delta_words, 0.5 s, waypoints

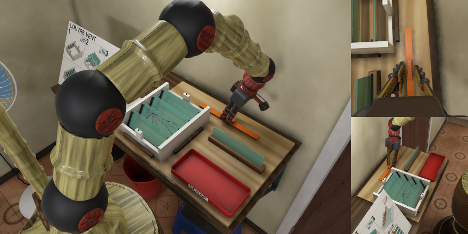R 186 796 774, -23 95 21, 69 0 73, 29. Camera 851, -2 72 70, 100 3 0

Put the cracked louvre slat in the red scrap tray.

R left 21 up 90 tipnear 4 tipleft 3
